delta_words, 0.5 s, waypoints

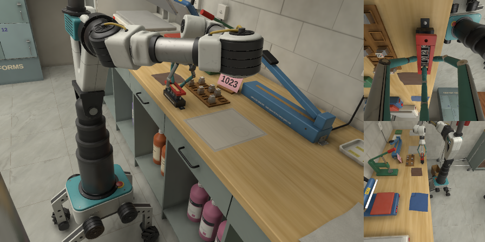R 8 489 1031, -16 93 32, -98 -17 1, 36, tips 0 -28 199, 25 18 199, -13 7 196. Base. Camera 1424, 5 55 83, 100 -8 0

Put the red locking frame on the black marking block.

R left 1 down 7 tipaway 0 close 15t500509498i492486497m500500500 B500500500
